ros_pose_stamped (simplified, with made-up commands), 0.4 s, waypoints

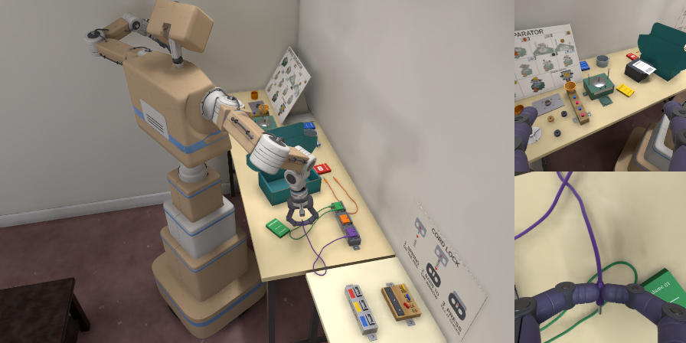R 123 -560 67, 4 -15 -99, -75 65 -13, 1, tips 0 -9 128, 0 8 129. L 284 419 396, 47 -75 -46, -82 -57 8, 126, tips 0 75 146, 0 -74 147. Base. Camera -646 -1243 1159, 49 60 -63, 76 -65 -3
right_pose: {position: {x: 0.1234, y: -0.5600, z: 0.0670}, orientation: {x: 0.408, y: -0.910, z: 0.076, w: 0.015}}
right_gripper: {position: 0.0006}
right_thumb: {thumb_x: 0.0000, thumb_y: -0.0088, thumb_z: 0.1283}
right_index: {index_x: 0.0000, index_y: 0.0084, index_z: 0.1292}
left_pose: {position: {x: 0.2844, y: 0.4193, z: 0.3956}, orientation: {x: 0.767, y: -0.379, z: 0.442, w: 0.270}}
left_gripper: {position: 0.1261}
left_thumb: {thumb_x: 0.0000, thumb_y: 0.0746, thumb_z: 0.1460}
left_index: {index_x: 0.0000, index_y: -0.0741, index_z: 0.1465}
base: {forward: 0.0000, left: 0.0000, turn_left: 0.000}

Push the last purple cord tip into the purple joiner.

right_pose: {position: {x: 0.1605, y: -0.5765, z: 0.0706}, orientation: {x: 0.206, y: -0.975, z: 0.079, w: -0.004}}
right_gripper: {position: 0.0000}
right_thumb: {thumb_x: 0.0000, thumb_y: 0.0076, thumb_z: 0.1165}
right_index: {index_x: 0.0000, index_y: -0.0185, index_z: 0.1072}
